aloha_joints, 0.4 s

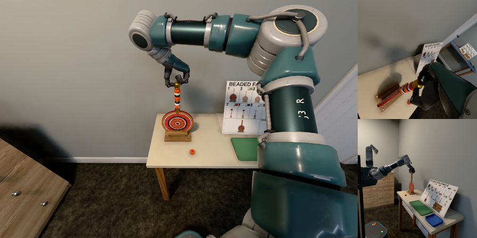R joints -52 146 64 86 92 -113 126, 558 -230 313, 0 1 -100, 4 -100 -1, 12, tips 17 28 106, 18 67 108, 6 44 74, -10 40 66, -21 39 59. Torso joints 526. Base. Head -25 42. Camera 129 -39 554, 67 -31 -67, -42 -91 0
[-0.901, 2.556, 1.110, 1.500, 1.610, -1.980, 2.207, 0.13, 0.017, 0.028, 0.106, 0.018, 0.067, 0.108, 0.006, 0.044, 0.074, -0.010, 0.040, 0.066, -0.021, 0.039, 0.059, 0.526, 0.000, 0.000, 0.000, -0.437, 0.732]

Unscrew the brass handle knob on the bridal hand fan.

[-0.806, 2.392, 1.088, 1.733, 1.473, -1.682, 1.726, 0.00, 0.017, 0.034, 0.104, 0.019, 0.057, 0.105, 0.006, 0.044, 0.069, -0.010, 0.040, 0.061, -0.020, 0.040, 0.054, 0.525, 0.000, 0.000, 0.000, -0.435, 0.733]
